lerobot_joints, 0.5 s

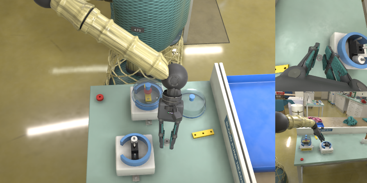R joints 125 3 63 98 88 61 90, 752 222 72, 54 4 -84, 8 -100 0, 20. Torso joints 438. Camera 1302 242 1065, -59 -13 -80, -21 98 0
{"j1.pos": 124.7, "j2.pos": 3.1, "j3.pos": 63.1, "j4.pos": 97.6, "j5.pos": 88.5, "j6.pos": 60.6, "j7.pos": 90.4, "grip.pos": 18, "t1.pos": 438.2}

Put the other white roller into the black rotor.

{"j1.pos": 126.3, "j2.pos": 10.3, "j3.pos": 66.2, "j4.pos": 93.5, "j5.pos": 94.1, "j6.pos": 61.3, "j7.pos": 72.4, "grip.pos": 0, "t1.pos": 438.1}
